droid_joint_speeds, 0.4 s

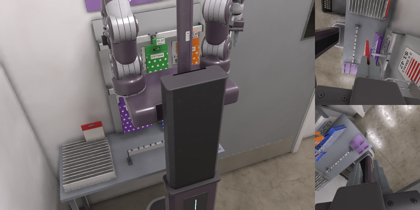R joints 45 -10 26 121 0 42 -15, 244 -375 616, 0 -1 -100, -50 -87 1, 26. L joints 1 -12 22 126 -6 43 94, 303 207 625, 0 7 -100, 100 0 0, 4. Torso joints 993. Base. Camera -817 309 1184, 77 -20 -61, -30 -95 -6

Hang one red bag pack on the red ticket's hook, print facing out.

[0.00, 0.00, 0.00, 0.00, 0.00, 0.00, 0.00, 0.73, 0.01, 0.23, -0.01, -0.24, 0.00, 0.02, -0.01, 1.00, 0.000, 0.000, 0.000, 0.000]
